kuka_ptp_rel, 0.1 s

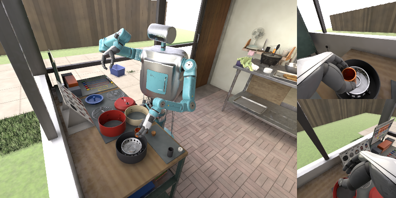R joints 114 33 -71 106 71 -115 157, 518 -157 492, 56 39 -73, 24 -92 -31, 26, tips 15 26 124, 21 67 125, 4 67 125. L joints 36 18 -29 99 12 -71 74, 600 132 155, 28 -50 -82, -87 -49 1, 37, tips 15 -20 124, 21 -71 125, 4 -71 125. Torso joints 348. Base. Camera 1152 496 832, -73 -40 -55, -51 86 5

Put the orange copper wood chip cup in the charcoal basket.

R: PTP_REL {A1 -0.04, A2 0.00, A3 -0.02, A4 0.09, A5 0.00, A6 0.00, A7 0.08}
R: GRIP(26.2)
L: PTP_REL {A1 0.83, A2 -1.54, A3 -0.27, A4 -4.60, A5 -1.49, A6 2.79, A7 0.40}
L: GRIP(22.0)
